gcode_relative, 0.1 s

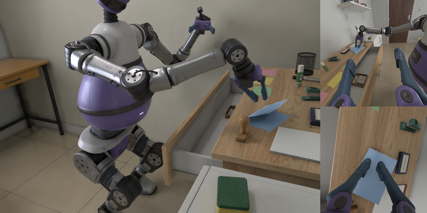R 722 -116 221, 37 39 -84, 92 -7 38, 15. L 374 297 384, 28 -95 -9, -95 -29 11, 100. Camera 823 -1038 594, -44 80 -41, 89 45 -8

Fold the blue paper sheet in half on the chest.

T1 G91 G1 X0.2 Y7.9 Z-4.4 A-0.1 B0.1 C-3.5 S2.1
